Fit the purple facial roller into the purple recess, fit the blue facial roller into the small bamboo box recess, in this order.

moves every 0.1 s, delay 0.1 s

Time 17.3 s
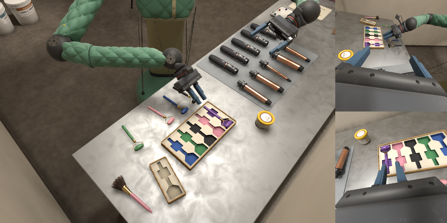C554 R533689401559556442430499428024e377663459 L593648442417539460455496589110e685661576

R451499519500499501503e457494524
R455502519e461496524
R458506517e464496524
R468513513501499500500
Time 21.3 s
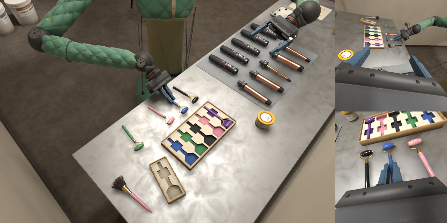C554 R505703412560558444432500427011e350666478 L593648442417539460455496589110e685662576

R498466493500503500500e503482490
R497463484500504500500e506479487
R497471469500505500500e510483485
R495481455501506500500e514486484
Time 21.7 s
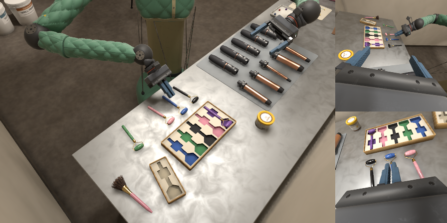C554 R504690407557558442429500430000e352659473 L593648442417539460455496589110e685662576

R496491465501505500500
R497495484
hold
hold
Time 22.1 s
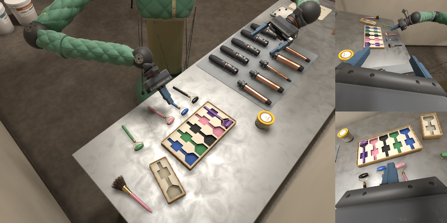C554 R503687396554559439425500434000e354657471 L593649442417539460455496589110e685662576

R499499504500499500510
R500502507500499500522
R501505512500498500500
R501508518499497500511
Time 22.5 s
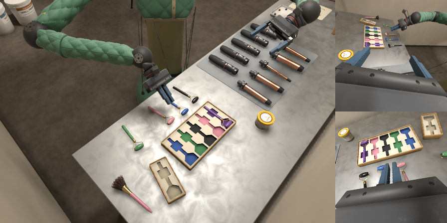C554 R503688398554559440426500433022e353658472 L593648442417539460455496589110e685662576

R501511522499496499500
R501514525499495499500e497508506
R502515523500495500500
R502514520500495500500
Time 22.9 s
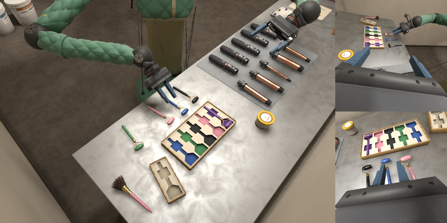C554 R504692405558558442429500429030e351660474 L593648442417539460455496589110e685662576

R501511514
R499506508499498500500
R499502504
R499501502
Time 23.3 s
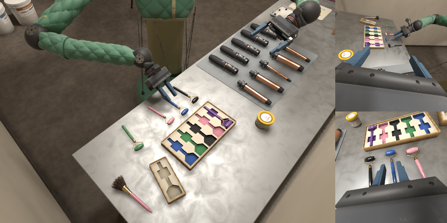C554 R505697411560557445433499426030e350663476 L593648442417539460455496589110e685662576

hold
hold
hold
R499501501
R499504501
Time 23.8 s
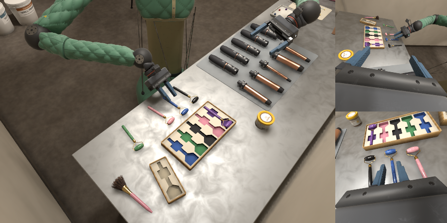C554 R505698411560557445433499426030e350663477 L593648442417539460455496589110e685662576

R499509501501501499500
R498511500
R498512500
R499509501e503503499
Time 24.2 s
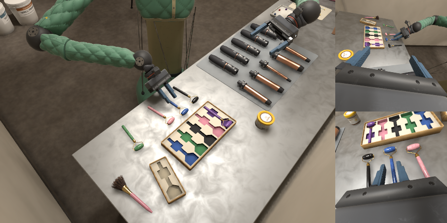C554 R504702411560557445432500426030e350667478 L593648442417539460455496589110e685662576

R500507502
R499504501
hold
hold
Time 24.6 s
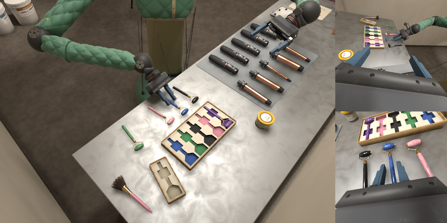C554 R504705411560558445432500426030e351667478 L593648442417539460455496589110e685662576

R499498501500500500470
hold
hold
hold
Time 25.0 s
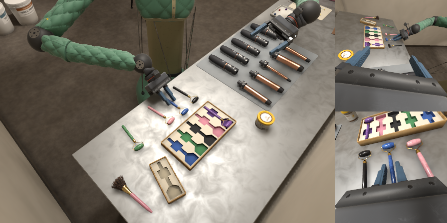C554 R504705411560558445432500426011e350667478 L593648442417539460455496589110e685661576

hold
hold
R499495501
R499490501
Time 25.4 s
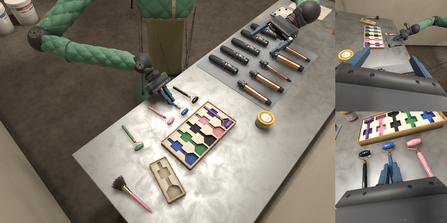C554 R504705411560558445432500426011e350667478 L593648442417539460455496589110e685662576

R499481501500501500500
R499474500
R499467494500503500500e504483489
R498464485500504500500e507479486
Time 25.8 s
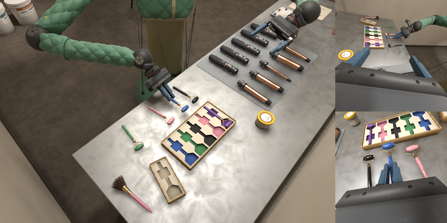C554 R504698411560558444432501427011e350665477 L593648442417539460455496589110e685662576

R497470469500505500500e510482485
R495480454500506500500e513487485
R495490447500506500500e518492484
R495495444500506500500e521494483
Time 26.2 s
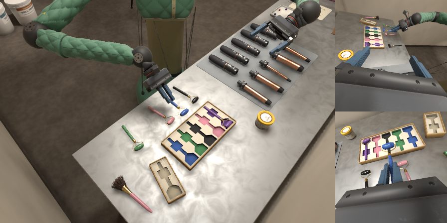C554 R503687396555558440426501433011e353657472 L593648442417539460455496589110e685662576

R494497444500506500500e520495484
R495497447500506500500e521496484
R494498447500506501500e524496483
R495498445499505501500e527497482
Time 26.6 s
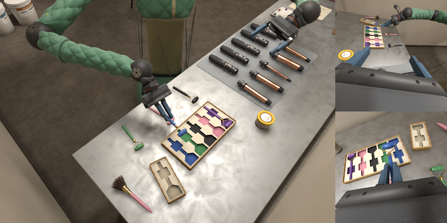C554 R501687373550559437421501439011e360654466 L593648442417539460455496589110e685662576

R495498445499505500500e527497483
R495498446500505500500e530497482
R494498446500506500500e531496482
R494498447499506500500e533496482
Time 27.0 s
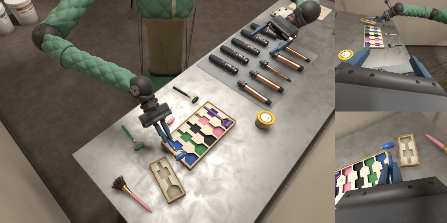C554 R499687349545560434417500444011e369652459 L593649442417539460455496589110e685662576

R495502448499506500500
R495507455500506501500
R496515468500505500500
R497520481500504500500
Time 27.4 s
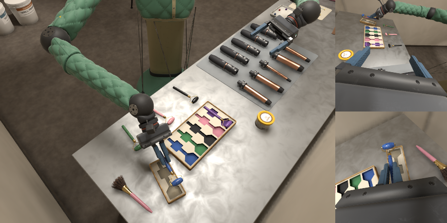C554 R497690327538560430412500452011e383651453 L593649442417539460455496589110e685662576

R498518494
R499511500
R499505501499500500500
hold
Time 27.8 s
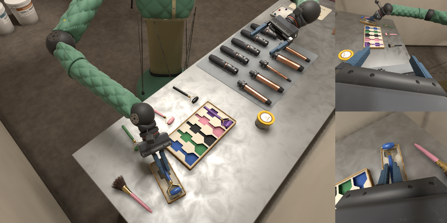C554 R497697325537560429411500454011e385655452 L593648442417539460455496589110e685662576

R499500501
hold
hold
hold
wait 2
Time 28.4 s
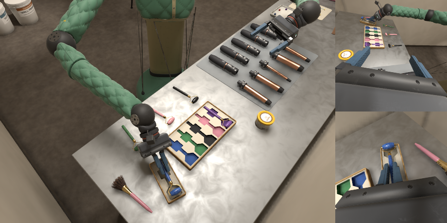C554 R497697325537560429411500454011e385655452 L593648442417539460455496589110e685662576

R499498502
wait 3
R499499501
R498501501
R498503501
R498503501
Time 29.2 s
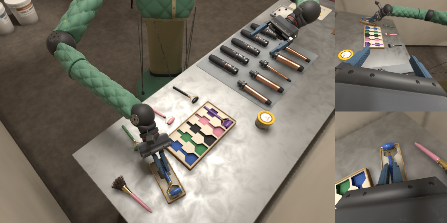C554 R497698325537560429411500454011e385655453 L593648442417539460455496589110e685662576

R499503501
R499503501
R499504501e508501497
R499503501
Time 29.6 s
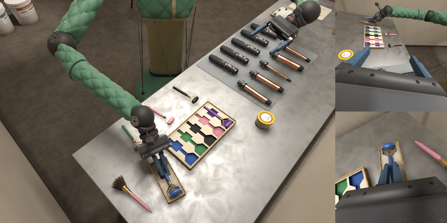C554 R497700325537560429411500454011e385656453 L593648442417539460455496589110e685662576

R499503501
R499504502
R499504502
R499503501
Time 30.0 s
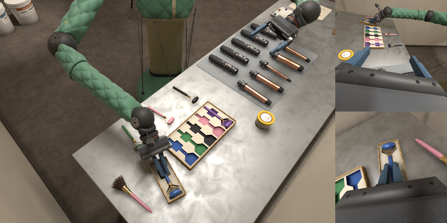C554 R497702325537560429411500454011e385657453 L593648442417539460455496589110e685662576

R499503501
R499503501
R499502501
R499498501
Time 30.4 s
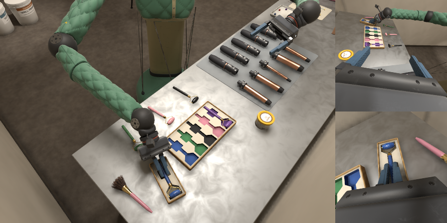C554 R497703325537560429411500454011e386658453 L593648442417539460455496589110e685662576

hold
hold
hold
hold
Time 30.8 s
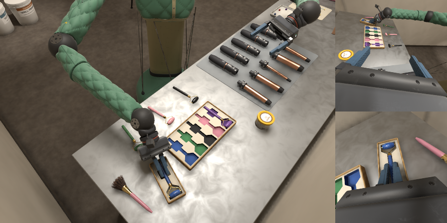C554 R497703325537560429411500454011e386658453 L593648442417539460455496589110e685662576

hold
hold
hold
R499498501500500500510
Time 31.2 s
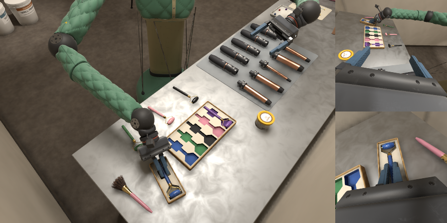C554 R496703325537560429411500454011e386658453 L593648442417539460455496589110e685662576

R499498501500500500505
hold
hold
R500497502
